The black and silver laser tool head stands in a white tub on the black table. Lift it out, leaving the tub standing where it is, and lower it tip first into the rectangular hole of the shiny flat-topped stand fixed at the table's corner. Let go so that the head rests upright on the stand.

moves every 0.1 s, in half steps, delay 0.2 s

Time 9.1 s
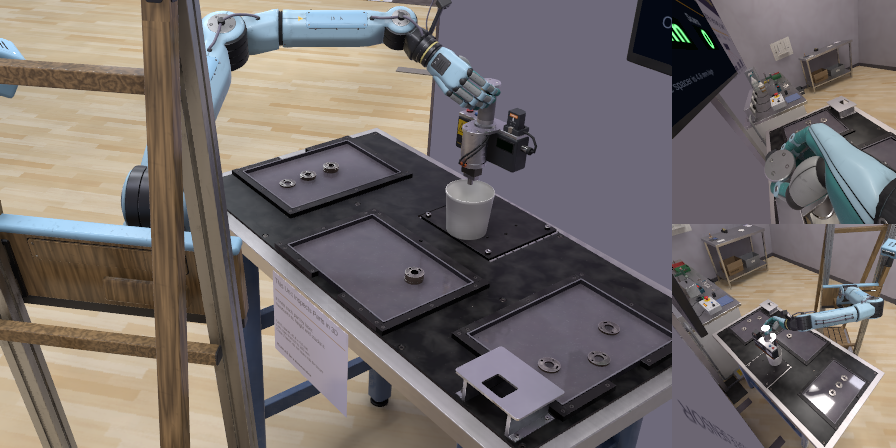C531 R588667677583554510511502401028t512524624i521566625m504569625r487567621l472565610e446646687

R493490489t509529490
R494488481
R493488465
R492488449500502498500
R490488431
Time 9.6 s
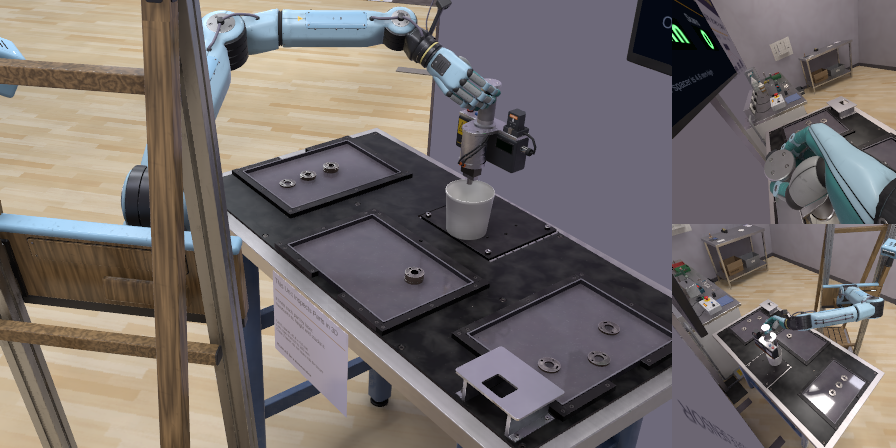C531 R588667676583554510511502401028t513524624i521566625m504569625r487567621l472565610e446646687

R489490413
R489490395e494458479
R488490381e498450474
R487492370502502498500e502448470
R485494362
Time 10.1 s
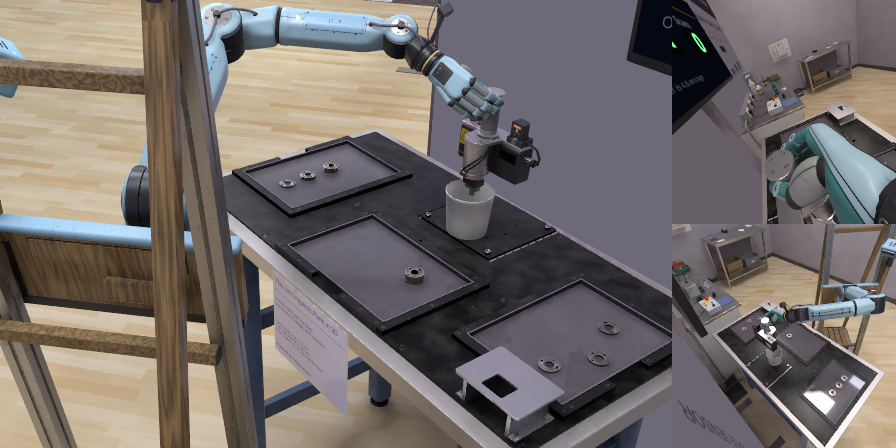C531 R588667660584554509510501401028t513524624i521566625m504569625r487567621l472565610e445641685

R486496360t509530490
R486498358
R484498360
R484500360502502498500
R486502360
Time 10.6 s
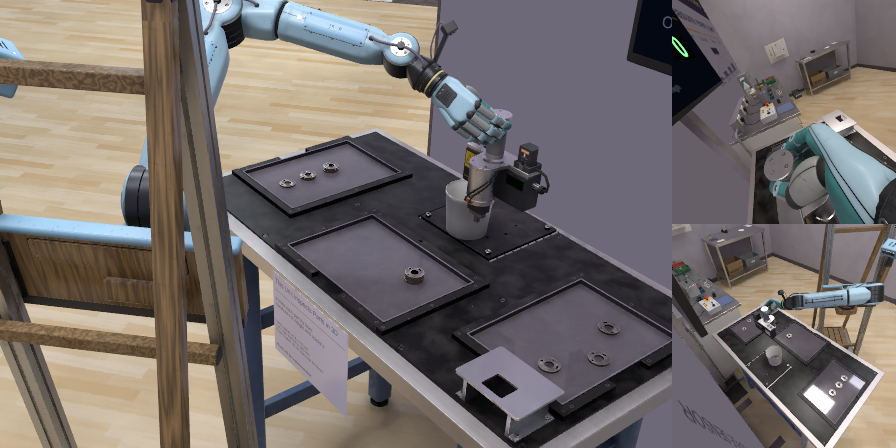C531 R586668629584554509510502400028t514525624i521567625m504569625r487567621l472565610e447628677

R486502360
R486502358502502498500
R486502358
R486504360502502498500
R486504360
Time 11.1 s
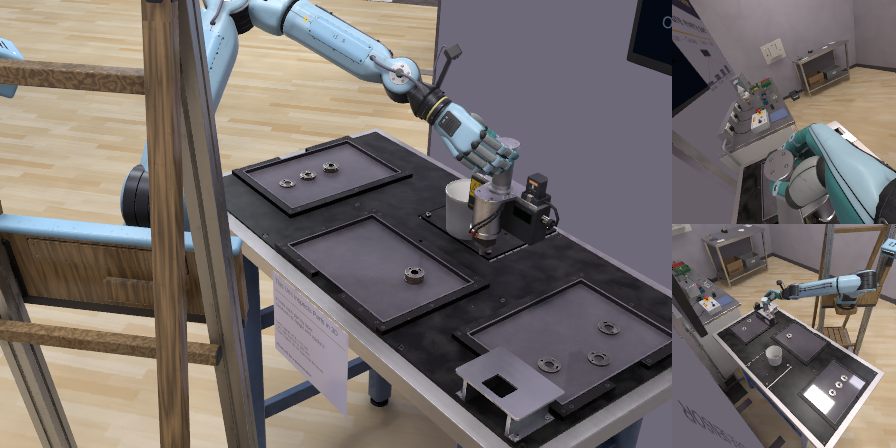C531 R585670604584553509509503400028t514525624i521567625m504569625r487567621l472565610e454619667

R484502360502502498500
R486502360
R486502360502502498500
R485504362e547458392
R485504366e543464391
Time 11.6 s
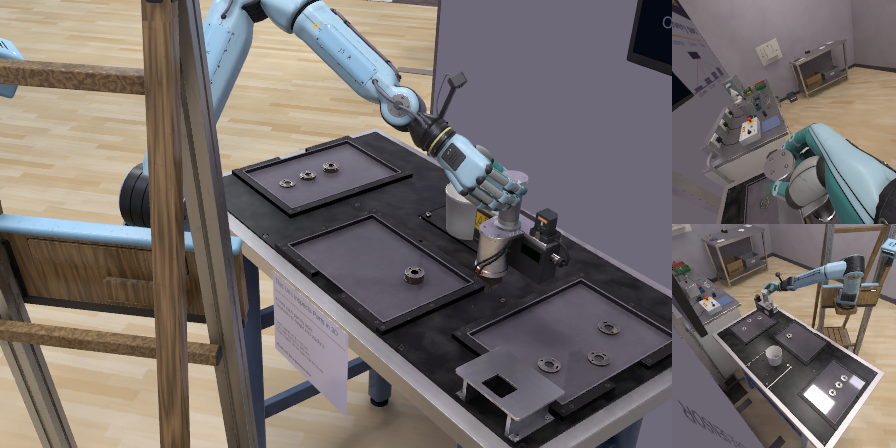C531 R583673572585552509508504400028t514525624i521567625m504569625r487567621l472565610e466606645

R487506370
R486506376502502498500
R488508383t504529490i499484495r500497500
R487510391
R488512401
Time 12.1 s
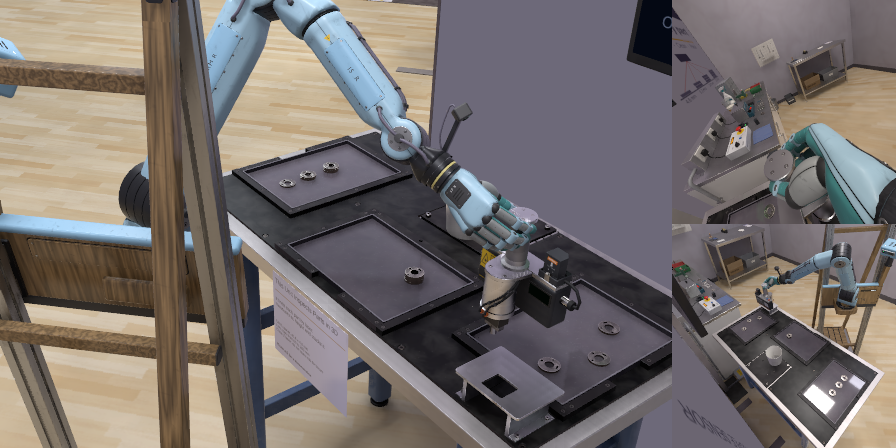C531 R582676546585552508507505400028t514525624i521567625m504569625r487567621l472565610e475600623

R489512415502500498500
R490512431t508528490r501495499
R492508451
R493504467e516508477
R494498481e511506491
